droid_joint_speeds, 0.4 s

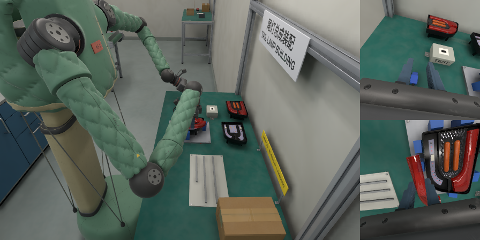R joints 40 27 -67 117 48 -104 69, 562 7 917, 0 0 -100, -9 100 0, 23. L joints 26 76 -73 130 -20 -54 -83, 576 381 915, 85 -1 -53, -1 -100 0, 30. Torso joints 853. Base. Camera 537 -925 1616, -4 81 -58, 100 4 0

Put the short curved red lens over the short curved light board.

[0.02, -0.08, -0.19, -0.02, -0.07, 0.07, 0.34, 1.00, 0.00, 0.00, 0.00, 0.00, 0.00, -0.01, -0.01, 0.73, 0.001, 0.000, 0.000, 0.000]
